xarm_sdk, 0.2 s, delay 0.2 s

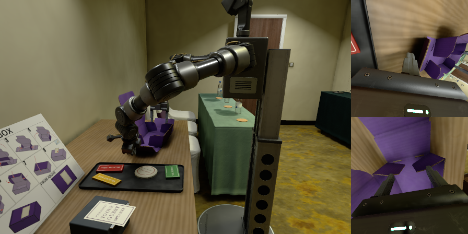R 514 -83 912, 2 7 -100, -100 1 -2, 85. L 538 291 859, 14 -59 -80, -1 -80 60, 0. Base. Camera 146 1204 1299, 19 -95 -26, -98 -20 1
right.set_servo_cartesian([513.8, -83.3, 911.7, -178.9, 3.8, -90.7])
right.set_gripper_position(655)
left.set_servo_cartesian([538.4, 291.1, 858.9, 143.2, -6.5, 4.4])
left.set_gripper_position(0)
base.move(0.0, 0.0, 0.0)

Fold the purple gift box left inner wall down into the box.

right.set_servo_cartesian([514.0, -84.2, 904.8, -179.8, 3.8, -90.8])
right.set_gripper_position(657)
left.set_servo_cartesian([540.0, 233.4, 885.4, 135.5, -10.0, 9.0])
base.move(0.1, 0.0, 0.0)
